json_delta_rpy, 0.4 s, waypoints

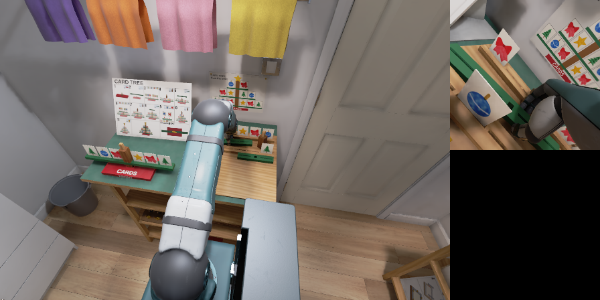R 69 -692 873, -8 1 -100, 10 -99 -2, 29, tips 15 24 124, 21 68 125, 4 69 125. Base. Head -80 47. Camera -46 95 1650, 12 -67 -73, -98 -17 0

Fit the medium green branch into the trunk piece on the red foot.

{"arm": {"position": {"x": -0.1, "y": 1.3, "z": 24.9}, "rotation": {"roll": 0.7, "pitch": 0.0, "yaw": -0.1}, "grip": 0.15, "thumb": {"thumb_x": 1.9, "thumb_y": 19.0, "thumb_z": -4.8}, "index": {"index_x": -0.5, "index_y": -11.1, "index_z": -2.6}, "middle": {"middle_x": 0.0, "middle_y": -5.2, "middle_z": -1.3}}}
